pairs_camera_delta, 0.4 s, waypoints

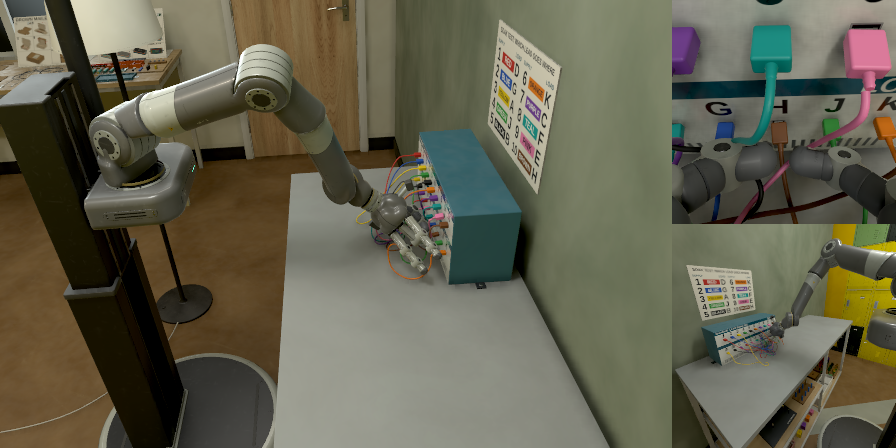R 247 27 1414, 83 46 32, -2 60 -80, 8, tips 0 -17 158, 30 131 150, 0 14 159, -30 124 157. Base. Camera 893, -5 -83 -55

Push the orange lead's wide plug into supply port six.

position x=-2 y=-2 z=-1 rotation rx=+0.2 ry=-0.2 rz=+0.2 grip=+2 thumb thumb_x=+0 thumb_y=+0 thumb_z=+0 index index_x=+0 index_y=+4 index_z=-7 middle middle_x=+0 middle_y=+2 middle_z=+4 ring ring_x=+0 ring_y=+0 ring_z=+0 | base forward=+0 left=+0 turn_left=+0.0
